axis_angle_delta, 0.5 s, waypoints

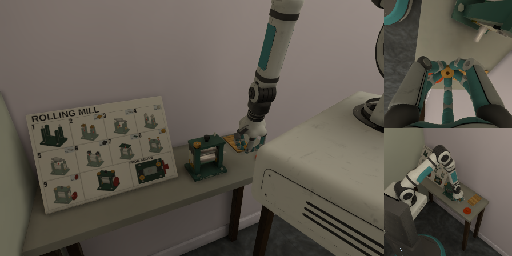R 488 -242 890, 20 -11 -97, 64 -74 22, 20, tips 0 -19 146, 17 -5 146, 10 14 146, -10 14 146, -18 -6 146. Base. Camera 45 405 1364, 68 -57 -46, -64 -77 0

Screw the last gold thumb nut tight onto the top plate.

position: 4.7 4.5 6.8; rotation: -0.26 -0.22 0.94 13.5; gripper: 0.5; thumb: 0.0 1.4 -0.8; index: -2.1 0.4 -1.3; middle: -1.2 -1.6 -1.2; ring: 1.0 -1.7 -1.2; little: 1.9 0.8 -1.2
base: 0.0 0.0 0.0
